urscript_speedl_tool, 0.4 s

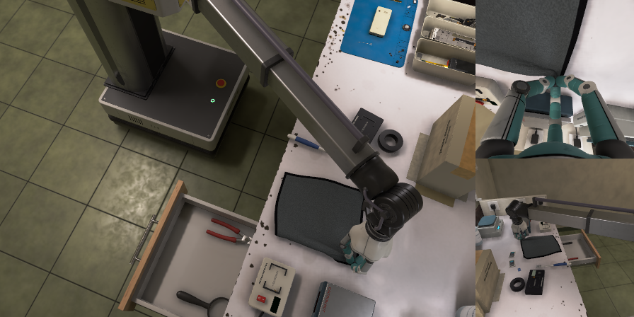R 283 952 118, -11 94 -32, 81 -10 -58, 2, tips 0 -8 146, 8 6 146, -7 6 147. Camera 1242, 0 93 38, 100 0 0

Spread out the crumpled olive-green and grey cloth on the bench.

speedl(in_tool([0.024, -0.068, -0.123, -0.30, -0.72, -0.15]), a=5)
rq_move(196)
set_thumb([0.000, 0.000, 0.000])
set_index([0.000, 0.000, 0.000])
set_middle([0.000, 0.000, 0.000])
